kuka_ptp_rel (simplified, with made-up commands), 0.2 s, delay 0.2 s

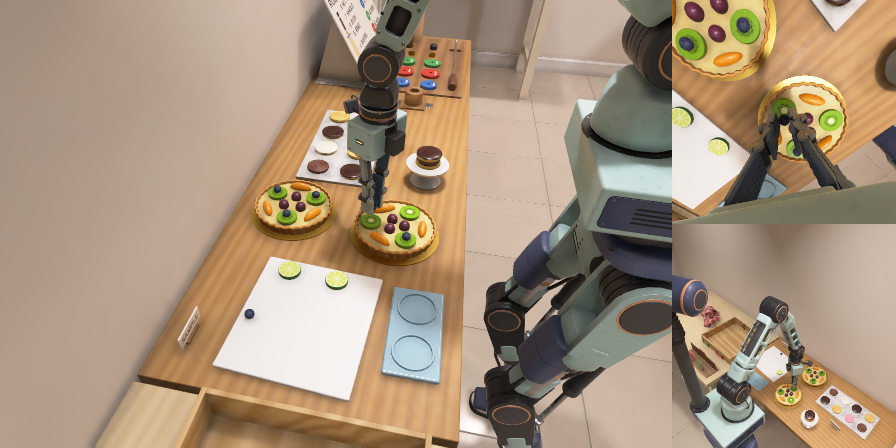R joints -6 39 -4 121 7 20 26, 433 18 82, 0 0 -100, -49 -87 0, 17. Torso joints 427. Base. Camera 336 775 678, 16 -74 -65, -97 -22 1

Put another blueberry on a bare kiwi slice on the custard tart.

GRIP(16.2)
